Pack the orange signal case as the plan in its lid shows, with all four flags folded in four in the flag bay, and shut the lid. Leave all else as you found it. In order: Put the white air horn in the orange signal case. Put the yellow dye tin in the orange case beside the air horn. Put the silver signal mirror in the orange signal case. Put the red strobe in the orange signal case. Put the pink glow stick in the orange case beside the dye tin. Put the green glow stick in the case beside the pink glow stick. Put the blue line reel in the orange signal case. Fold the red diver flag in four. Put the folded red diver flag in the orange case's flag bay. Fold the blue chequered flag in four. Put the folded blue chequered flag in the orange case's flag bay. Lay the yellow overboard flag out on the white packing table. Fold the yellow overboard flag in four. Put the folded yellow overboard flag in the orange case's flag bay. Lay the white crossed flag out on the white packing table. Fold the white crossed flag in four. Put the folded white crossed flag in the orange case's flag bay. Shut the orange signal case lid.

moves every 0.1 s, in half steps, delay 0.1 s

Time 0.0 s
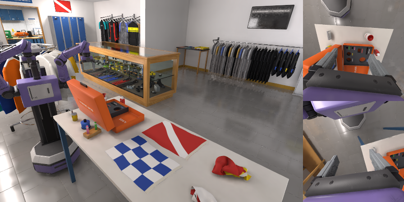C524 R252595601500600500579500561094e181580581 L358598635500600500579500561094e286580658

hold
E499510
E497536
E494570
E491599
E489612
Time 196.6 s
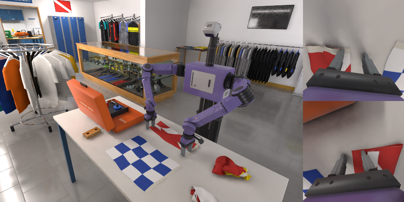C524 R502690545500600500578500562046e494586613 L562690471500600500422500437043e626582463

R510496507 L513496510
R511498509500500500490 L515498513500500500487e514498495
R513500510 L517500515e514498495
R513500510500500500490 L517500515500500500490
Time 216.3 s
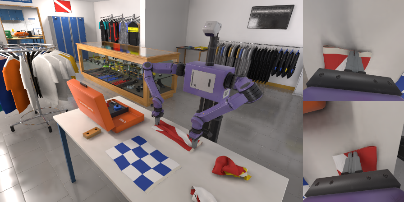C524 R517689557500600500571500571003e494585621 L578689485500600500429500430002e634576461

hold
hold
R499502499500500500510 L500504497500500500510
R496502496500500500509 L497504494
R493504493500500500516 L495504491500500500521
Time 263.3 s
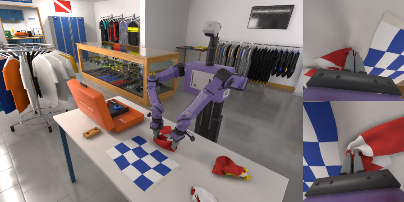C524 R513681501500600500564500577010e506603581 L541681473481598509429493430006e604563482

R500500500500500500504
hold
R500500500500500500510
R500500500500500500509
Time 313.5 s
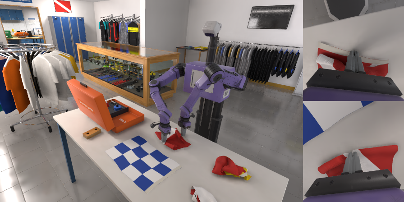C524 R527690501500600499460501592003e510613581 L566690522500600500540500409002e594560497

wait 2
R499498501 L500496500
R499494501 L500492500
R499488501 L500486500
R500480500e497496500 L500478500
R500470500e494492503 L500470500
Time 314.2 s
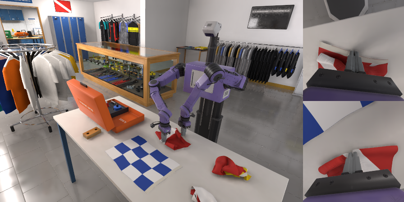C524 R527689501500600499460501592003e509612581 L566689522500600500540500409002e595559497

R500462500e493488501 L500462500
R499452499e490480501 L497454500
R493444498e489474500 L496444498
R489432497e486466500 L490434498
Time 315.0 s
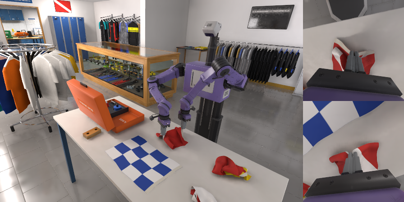C524 R525673501500600499460501592003e506605582 L564673522500600499540500409002e603549493

R483410497e489456500 L483410497
R483410497e490456498 L483410497
R482410495e492454500 L483410497
R482410495e493452498 L483412497
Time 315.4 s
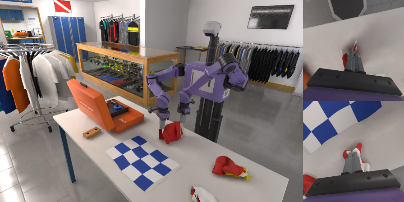C524 R522659500500600499460501592003e504598583 L561659521500600500540500409002e610543491

R482410495e494454500 L483412497
R483418497e497460497 L486418497
R484428498 L486428497
R490444498 L490444498
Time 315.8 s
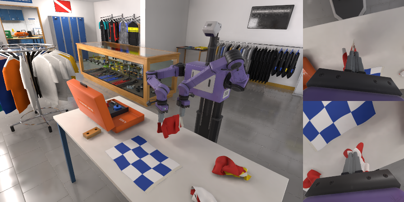C524 R519646500500600499460501592003e503591583 L558646521500600500540500409002e616538490

R493460498 L493460498
R496476498 L497476500
L499488499
hold
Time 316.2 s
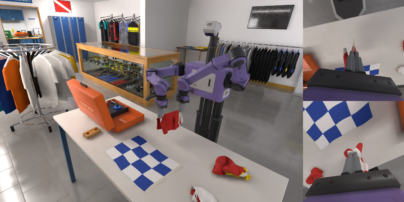C524 R518638500500600499460500592003e503587582 L557638521500600500540500408002e619536490

hold
hold
hold
hold
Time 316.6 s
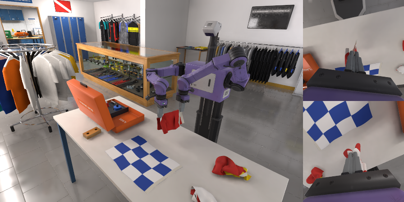C524 R518638499500600500460500592003e503587582 L557637521500600500540500409002e619535490

hold
hold
hold
hold
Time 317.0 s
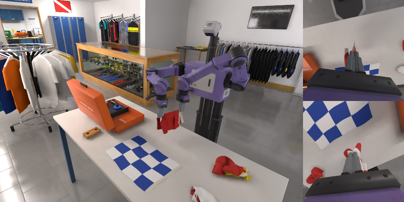C524 R518638499500600499460500592003e503587582 L557637521500600500540500409002e619535490

hold
hold
hold
hold
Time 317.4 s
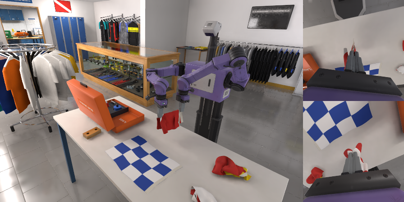C524 R518638499500600500460500592003e503587582 L557637521500600500540500409002e619535490

hold
hold
hold
hold
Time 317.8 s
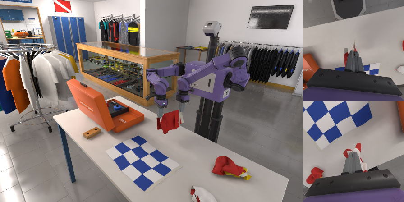C524 R518638499500600500460500592003e503587582 L557637521500600500540500409002e619535490

hold
hold
hold
hold
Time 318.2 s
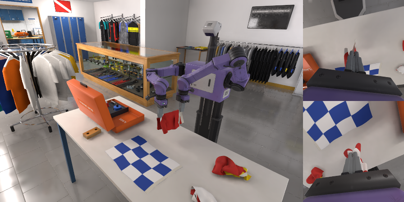C524 R518638499500600500460500592003e503587582 L557637521500600500540500409002e619535490

hold
hold
hold
hold
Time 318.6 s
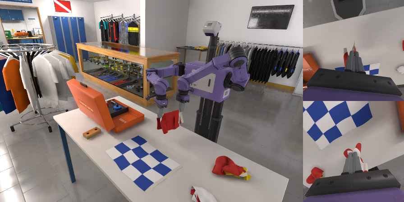C524 R518638499500600499460500592003e503587582 L557637521500600500540500409002e619535490

hold
hold
hold
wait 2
B500500497
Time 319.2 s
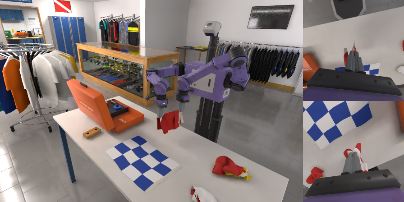C524 R518638499500600499460500592003e503587582 L557637521500600500540500409002e619535490

B500500490
B500500481
L499500501 B501500472
R497500503 L497500503 B501500464
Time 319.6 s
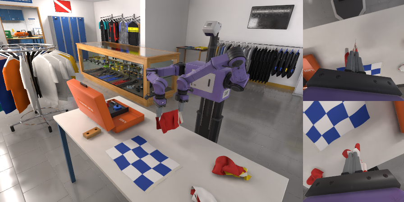C524 R515638503500600500463500593003e503587585 L555637522500600500537500407002e617535490

R497500503 L497500503 B501500455
R497500503 B500500448
B501500441
B501500435
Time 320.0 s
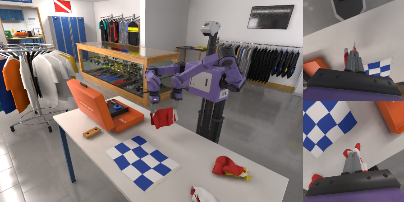C524 R505638517500600500475500597003e503587599 L547638532500600500525500403002e605535491

L500500503500502500500 B501500428
R499500502 L499500502 B501500423
B502500419
B502500416
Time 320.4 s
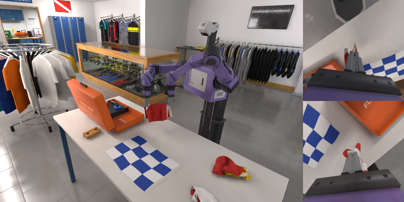C524 R493638542500600500495500600003e508587622 L537638548500600500504500400002e587536496

B501500413
B501500411
R501498502 B502500410
B502500410
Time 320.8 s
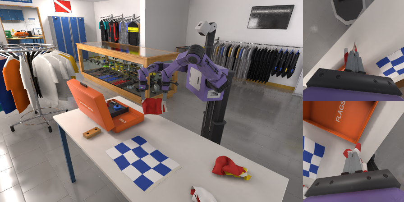C524 R486638575500600500519500598003e519587648 L530638570500600500480500402002e566536507

B502500410
B501500412
B501500415
B501500419
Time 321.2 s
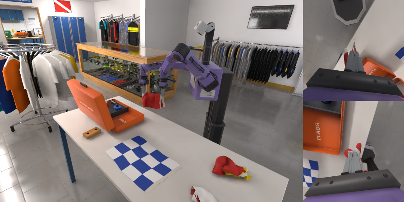C524 R486638609500600500543500590003e537587672 L528638593500600500456500410002e547536523

B502500423
R500500498 B502500428
B501500434
B501500441
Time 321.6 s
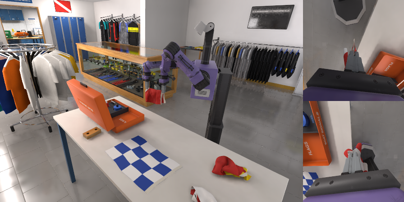C524 R494638637499600500561501579003e558587688 L531638612500600500438500421002e535536541

B501500448
R501498497 B501500455
B500500463
R498500496 L499500498 B500500472
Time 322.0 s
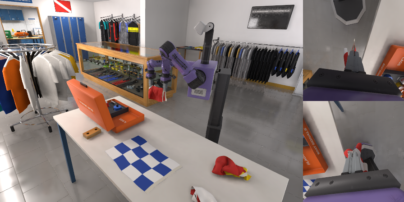C524 R502638654499600500572501570003e573587696 L536637625500600500428500431002e529536554

B500500481
B501500489
R498500496 L498500496502498499500 B504500496
B514500500
